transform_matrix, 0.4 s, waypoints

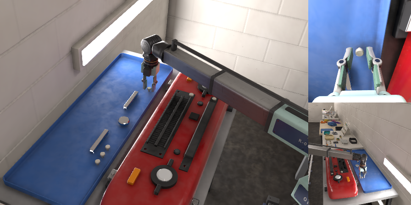R 299 -886 12, 0 0 -100, -66 75 0, 31. Base. Camera 917 268 1006, -38 -67 -64, -89 45 6
matrix: -0.752 -0.659 -0.003 0.299 -0.659 0.752 -0.001 -0.886 0.003 0.001 -1.000 0.012; gripper: 0.031
base: 0.000 0.000 0.000

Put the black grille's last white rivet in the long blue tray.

matrix: -0.752 -0.659 -0.003 0.294 -0.659 0.752 0.000 -0.878 0.002 0.002 -1.000 0.048
